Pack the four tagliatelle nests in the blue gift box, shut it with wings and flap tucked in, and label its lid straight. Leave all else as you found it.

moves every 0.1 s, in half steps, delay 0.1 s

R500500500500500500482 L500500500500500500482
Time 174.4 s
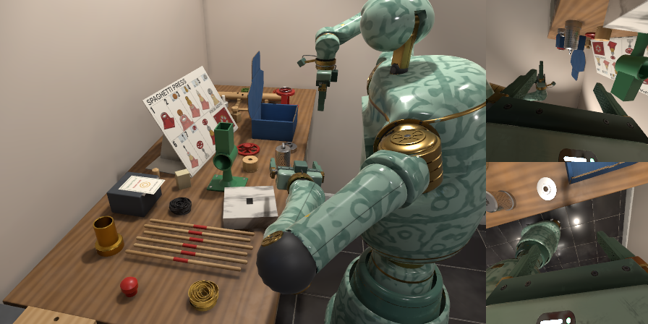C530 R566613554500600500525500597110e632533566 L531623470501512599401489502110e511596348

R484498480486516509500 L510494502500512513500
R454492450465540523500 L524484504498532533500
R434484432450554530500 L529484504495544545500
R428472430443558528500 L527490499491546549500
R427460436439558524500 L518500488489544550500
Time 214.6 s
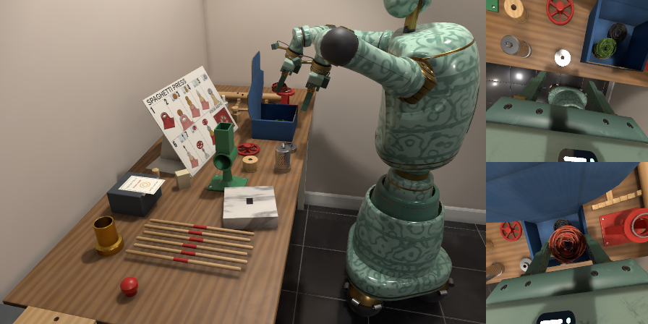C530 R529615606464593509524499597064e590575661 L551614553472596508530500595077e556545478

R444572491498498501500
R469584494
R490588498
R499580498
R500564500
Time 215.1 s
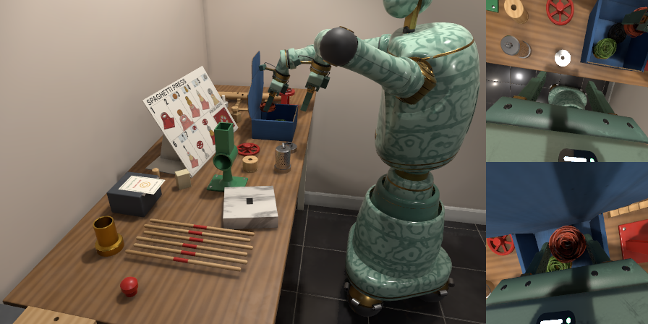C530 R519634605464593508523500597064e587590653 L550614553472596509530500595077e556545478

R502552499
R502542499500500500513
R502524499
hold
hold
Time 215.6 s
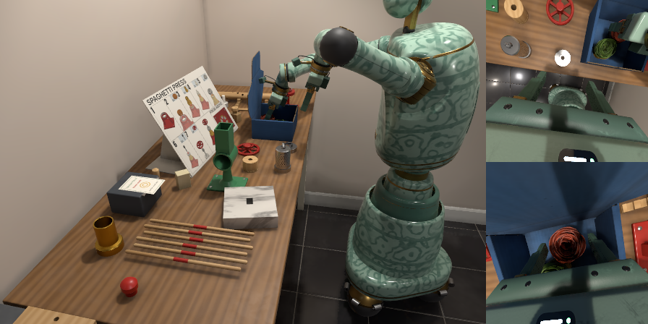C530 R519647605464593508523500597077e588598652 L550614553472596509530500595077e556546478

R504492499 L497496500501504502497
R512458498 L469490500507526502496
R519420498 L438482499512550506497
R522400498 L425478497515560509500
R522400505500498500497 L425476497516562510497
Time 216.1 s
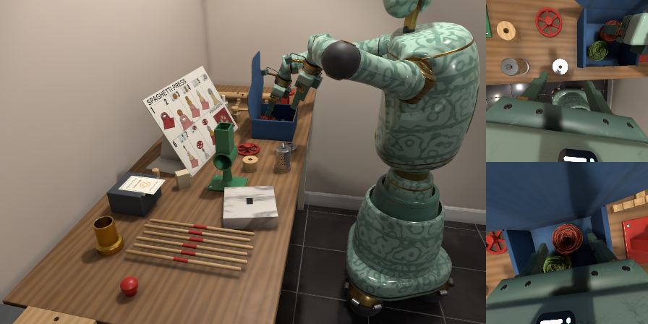C530 R521639604464593508523500597077e588593654 L544612553473594518547497588071e556552471

R520412522498482504496 L426476498517564512500
R515430537495466507497 L426476498517564512497
R510448551494452508500 L426476498516564510500
R508460563495444509497 L429476498516564510497
R507464569493442511500 L430476500518564509500
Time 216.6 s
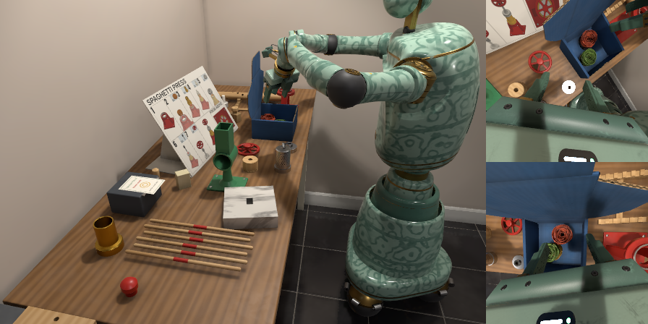C530 R526617613458591494495504600068e593586666 L521605552486587548591492541062e558567460

R509466568493440511497 L432480502516562510497
R510468569493440511500 L435490509516556510500
R510468569493440511497 L438502519513550510497
R510468569493440511500 L442514530512544508500e461512576
R512468568494440512497 L447522536509536508497
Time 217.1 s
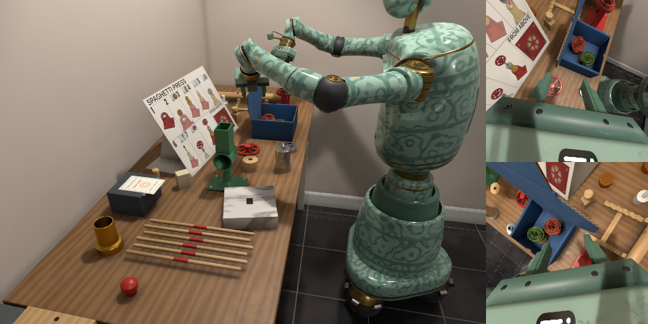C530 R528608631460585464442508581062e607591680 L503603555510578561599497489056e551573470

R511472564494440512500e504502502 L468516524505520506500
R504476556495442509497 L492506509501506502497
R488488539495450509500
R471500521496458508497 L502500499498500501497
R458514506498464507500
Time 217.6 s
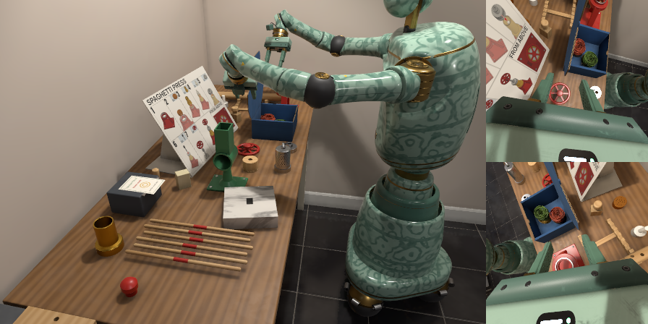C530 R527602646476578442410504542053e607590679 L498605559516576562597499476047e546575481

R455518495499470506497 L500498500500500500497
R468514492500480503500
R485508494501490502497
R495502497
R499500498501500502497
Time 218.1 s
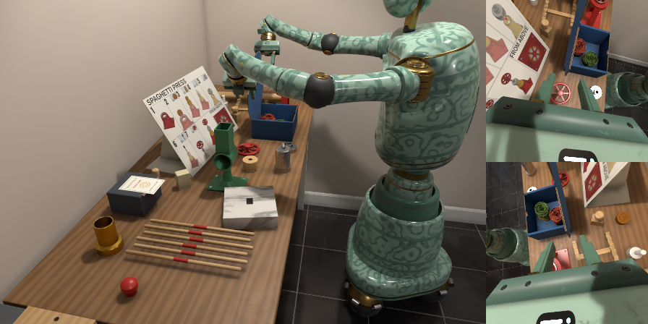C530 R519606646486576437403501523047e595585667 L498605559516577562597500476044e546575482

hold
L502500499500500500497
hold
hold
R495510481501502502495 L504512515501498502495
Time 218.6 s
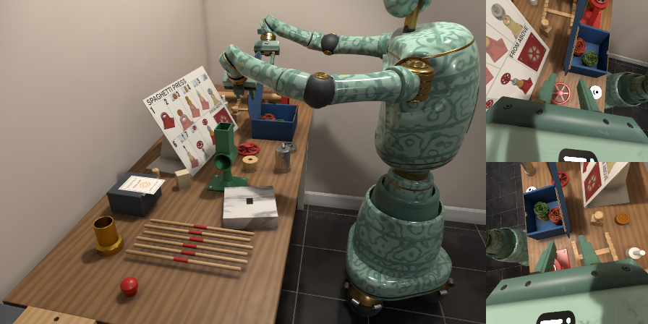C530 R519606645485576437403500523044e595585667 L498605559516577562597500476041e546575482

R488520463503502503500 L508526529
R488528460503502503495 L511534532500498503495
R492532468 L508534529
R494528477500500500495 L508528522500500500495
R496518483 L505520516
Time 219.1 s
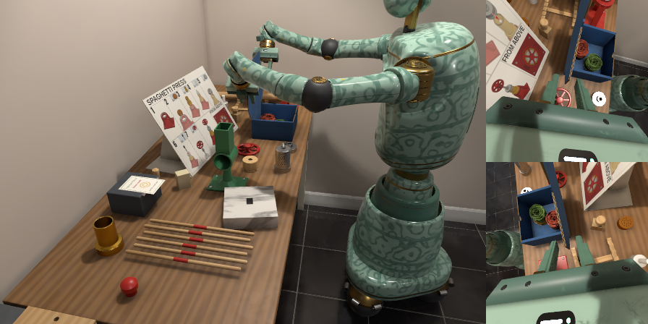C530 R516612637483577438403499525029e594591666 L500613566514577563597501477026e546578483

R500508490500500500495 L502508509500500500495
R502502496498502501500 L504502502500496500500
R509498498498516501495 L509498498500484500495
R515498496500528500500 L515498496500472500500
R519498495501534502495 L520498496500466500495
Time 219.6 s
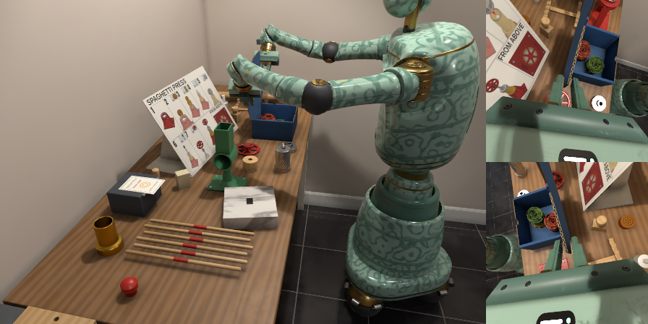C530 R516614636480577439404499529019e596594667 L500615568511577563598500482016e546580482

R519498492500536503500 L522498498500464500500
R518498490498536501496 L521498501500464500497
R515498490497536500500 L520498502500464500500
R516498487498534501497 L520498502500464500497e511480478
R517498486498534501500 L519498505500464500500e510476481
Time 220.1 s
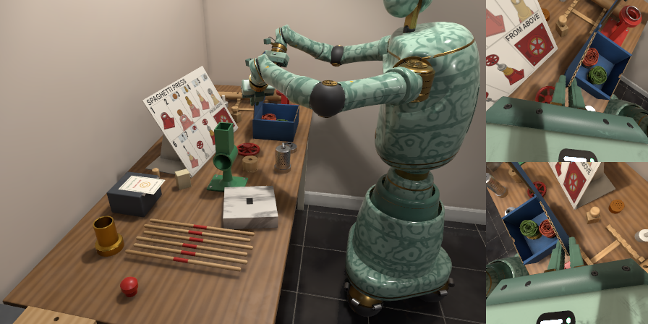C530 R521614634461577449419499559011e606601676 L505615568490577563599501515008e550577472

R514500489500536500497 L517498505500464500500e507476489
R513498487500536500500 L517498505500464500500
R513498487500536500500 L517498505500462500497
R513498484500536500500 L516498507500462500500
R510498484500536500500 L515498509500462500500
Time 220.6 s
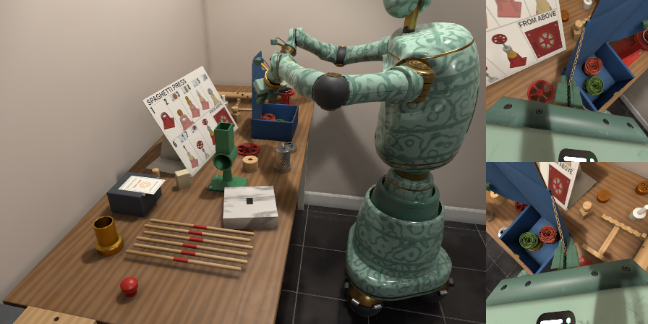C530 R525615629445576465445499584002e611603680 L511615570468576556587501549002e552571469

R509498485500534500505 L516498510500464500505
R509498482500534500500 L514500511502464499500
R508498481498536501500 L516498513500464497500
R506498479498536501500 L514498514499464498500
R505498481498534501500 L514500517500464500500
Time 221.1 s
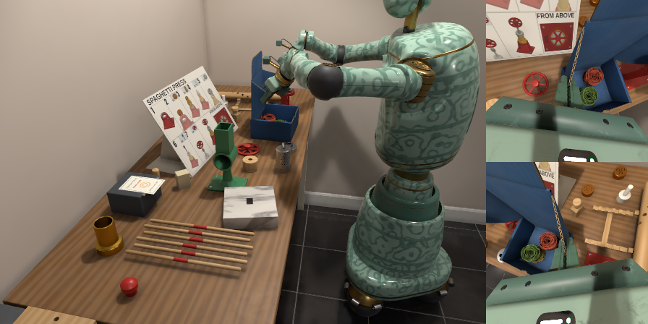C530 R527615625437576485477499597002e610601679 L515615572451576542566501575002e549567476

R504498479498534501500 L513500516502464499500
R502498477498534501500 L513500516502466499500
R504500476499532506500 L514500517503468503500
R507504477500530510500 L517504517505468509500
R511508478501526517500 L520510515505472516500
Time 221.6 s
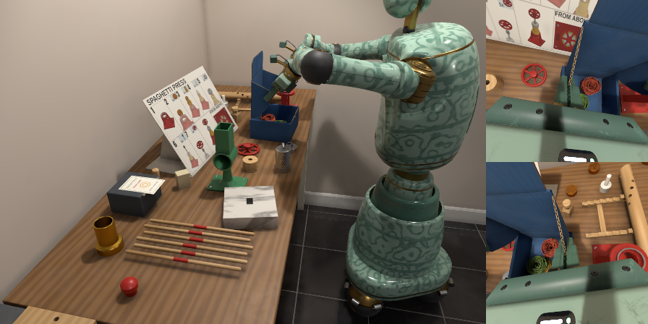C530 R528615620433574507509499600002e602598673 L517615576438574525538501593002e546561490

R515512480501520523500 L522514511506478521500e497486557
R517518483503514529500 L525518505509484526500e496496549
R520522484504508533500 L525522503510490531500
R521526488505504535500 L524528498509496534500
R521528491505500535500 L522530498508502535500e491546536
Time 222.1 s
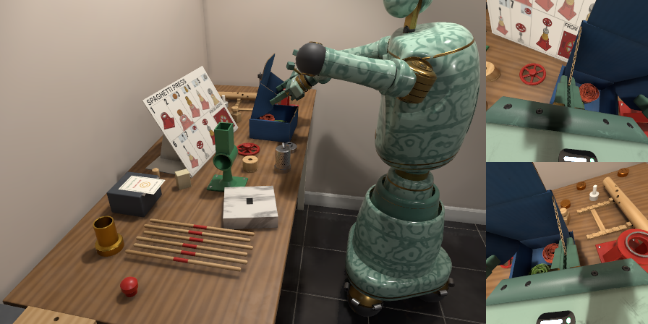C530 R531619617419555522526500596002e601604669 L523620578418555518520499598002e545560505

R519528492507496533500 L519530498508502535500e490564532
R516526492507496531512 L519528498507502531500e491584520
R512518493502496519500 L513520500504502520500
hold
hold
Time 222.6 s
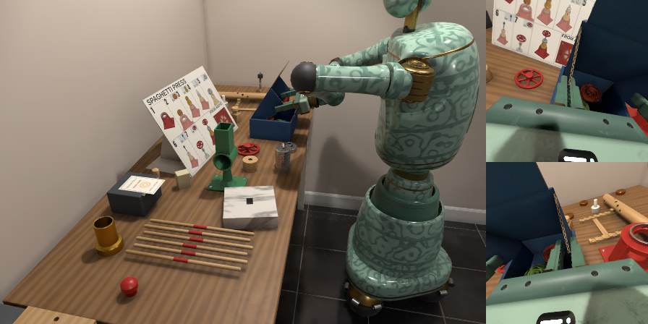C530 R535625615408532524525501597015e607613670 L526626577408532522522497597002e542575511

R506498498500500500525
R536484491502498499500
R564468489502494496500
R548458508510480484500
R513454528519464472500e525402575
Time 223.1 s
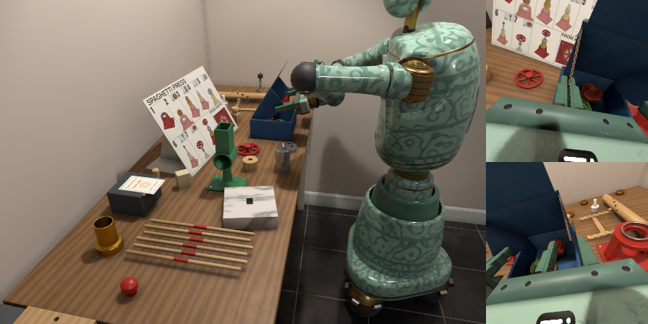C530 R544621614408535520521500598040e609616671 L527626577408532522522498597002e542575511

R493452539522454467500
R490450542521452465500
R489448537521452465500
R485450533521452465530
R479450525519454466500
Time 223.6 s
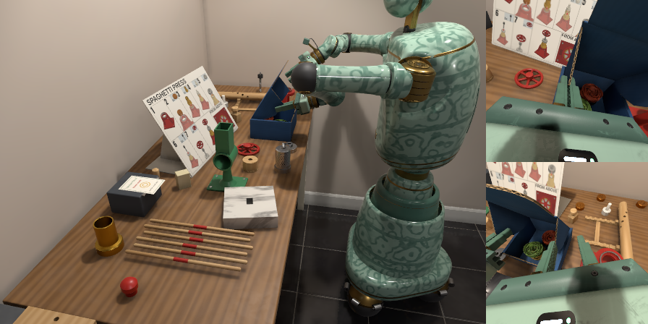C530 R542608624420560493477481595040e619589689 L527626577408533522522498597002e542575511

R473450517519454466500
R464452506522452467500
R456452497522452467500
R450454486521452465500
R446454482521452465500
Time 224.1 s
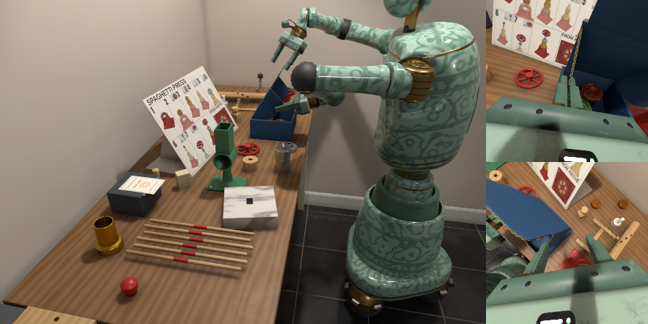C530 R532595626450583477433479571070e613573685 L527626577408533522522498597002e542575511

R449458475522454467500
R455464467520456468500
R467476444517462473500
R478490422515470480500
R489502414513476484500
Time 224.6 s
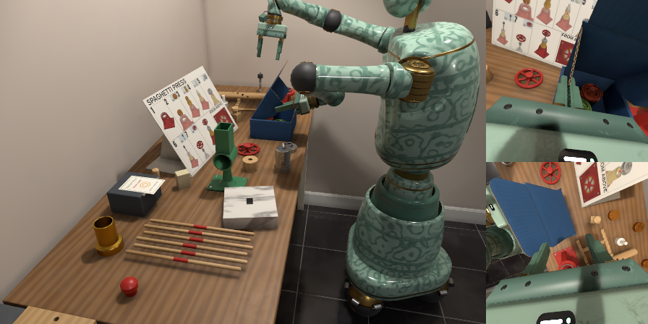C530 R521586617483596477407492537070e591559657 L527626577408533522522498597002e542575511

R496506419510482487500
R500506443506488492500
R502502470
R501500492502500499500
hold
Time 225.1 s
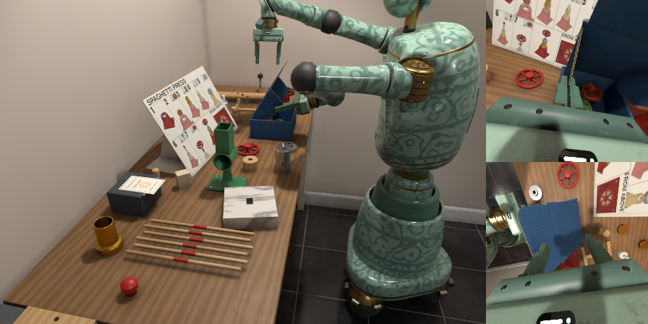C530 R519587600496598483403500522070e584556635 L527626577408533522522498598002e542575511

R500500500500500500500
R501500502
hold
hold
R517506496500502500500 L502498499500500500504
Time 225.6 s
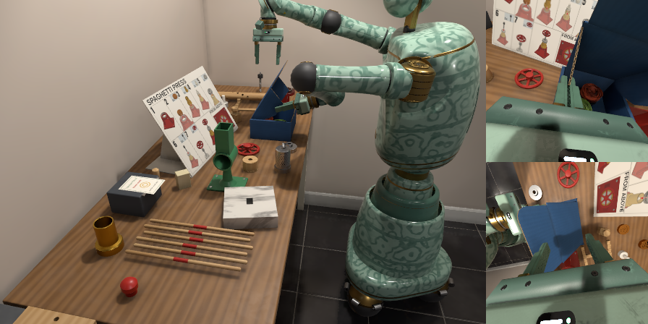C530 R519587600496599483402500522070e584556634 L527626577408533522522498598002e542575511

R532518492498504501500
R539528491
R541536490
R535544489
R529550492
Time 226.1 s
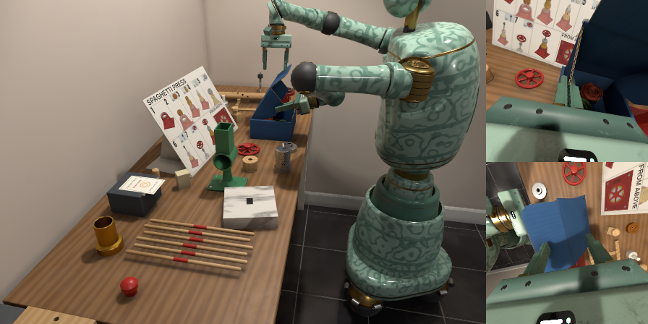C530 R526592598495598483403500524070e586559646 L527626577408532521522498598002e542575511

R521552494
R515550496
R503546497
R490542503
R481536505
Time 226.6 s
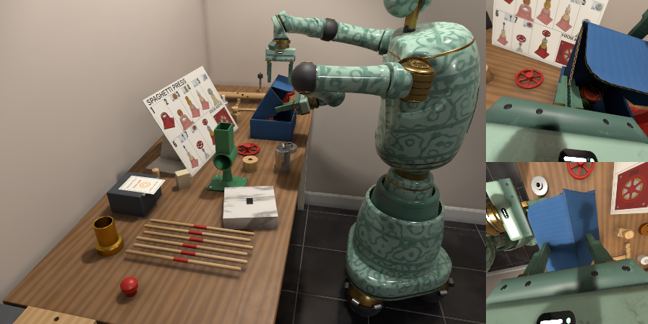C530 R531606597496598483403500524070e587567651 L527626577408532522522498597002e542575511

R477532506
R479526506
R485520504501500502494
R490512503
R493508503501500502494 L501498502501500502500
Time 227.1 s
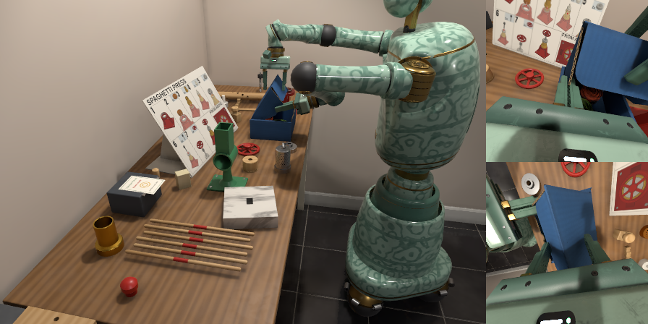C530 R526613598496598483403500524064e585572649 L526626577408533521522498598002e542575511

hold
R498502501500500500494
hold
R499500498498500501495
hold
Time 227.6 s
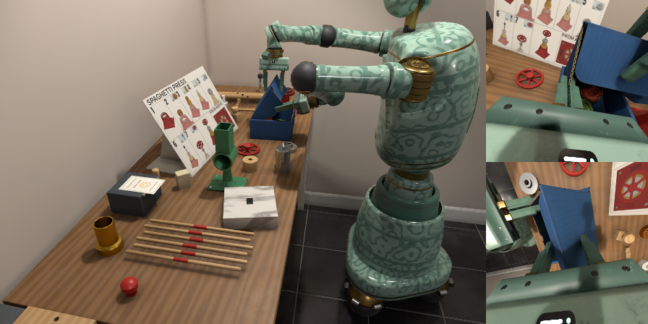C530 R525614599496599483403500524048e585573648 L526626577408533521522498598002e542575511

L502498499501500502512
hold
hold
hold
L506498498e499510496
